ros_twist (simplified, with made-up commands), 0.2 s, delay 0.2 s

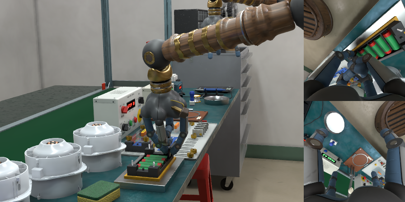R 622 -348 275, 0 0 -100, 0 100 0, 195, tips 0 -110 179, 109 0 179, 0 109 179, -109 0 179. L 604 513 66, -3 -18 -98, -4 98 -18, 0, tips 0 -16 153, 13 0 181, 0 25 112, -8 -1 178. Base. Camera 272 1627 426, 32 -93 -18, -95 -32 -3

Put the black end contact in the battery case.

right_twist: {linear: {x: 0.000, y: 0.000, z: 0.000}, angular: {x: 0.00, y: 0.00, z: 0.00}}
right_gripper: {position: 0.195}
right_thumb: {thumb_x: 0.000, thumb_y: 0.000, thumb_z: 0.000}
right_index: {index_x: 0.000, index_y: 0.000, index_z: 0.000}
right_middle: {middle_x: 0.000, middle_y: 0.000, middle_z: 0.000}
right_ring: {ring_x: 0.000, ring_y: 0.000, ring_z: 0.000}
left_twist: {linear: {x: -0.001, y: 0.003, z: -0.005}, angular: {x: 0.00, y: 0.00, z: 0.00}}
left_gripper: {position: 0.000}
left_thumb: {thumb_x: 0.000, thumb_y: 0.000, thumb_z: 0.000}
left_index: {index_x: 0.000, index_y: 0.000, index_z: 0.000}
left_middle: {middle_x: 0.000, middle_y: 0.000, middle_z: 0.000}
left_ring: {ring_x: 0.000, ring_y: 0.000, ring_z: 0.000}
cmd_vel: {linear: {x: 0.000, y: 0.000}, angular: {z: 0.00}}
